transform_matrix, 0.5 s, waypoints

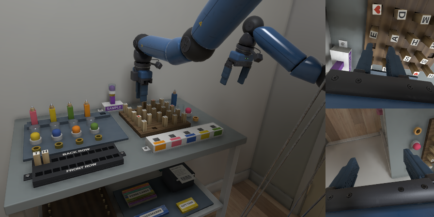R 456 -85 1028, 17 6 -98, -1 100 6, 94. L 637 253 935, 1 1 -100, -100 -2 -1, 30. Base. Camera -182 630 1255, 79 -47 -38, -49 -87 6
right matrix: -0.986 -0.007 0.166 0.456 0.003 0.998 0.059 -0.085 -0.166 0.058 -0.984 1.028; gripper: 0.094
left matrix: 0.018 -1.000 0.013 0.637 -1.000 -0.018 0.005 0.253 -0.005 -0.013 -1.000 0.935; gripper: 0.030
base: 0.000 0.000 0.000

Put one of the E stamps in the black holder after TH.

right matrix: -0.986 -0.007 0.166 0.455 0.003 0.998 0.059 -0.085 -0.166 0.059 -0.984 1.028
left matrix: 0.026 -1.000 0.017 0.655 -1.000 -0.026 -0.002 0.222 0.002 -0.017 -1.000 0.926
